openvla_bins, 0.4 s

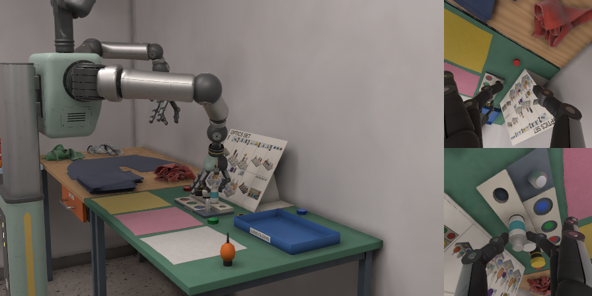R -30 156 1963, -5 91 41, -99 0 -14, 26, tips 0 -23 144, 23 85 143, 0 20 146, -23 85 143. L -228 -123 2270, 18 98 4, 57 -14 81, 51, tips 0 35 145, 23 -102 129, 0 -34 147, -23 -102 129. Base. Camera 566, 0 -99 -17

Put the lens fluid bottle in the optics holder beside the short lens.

128 129 129 128 128 130 22 128 128 128 128 128 128 128 128 128 128 128 128 128 128 128 128 128 128 106 128 128 128 128 128 128 128 128 128 128 128 128 128 128 128
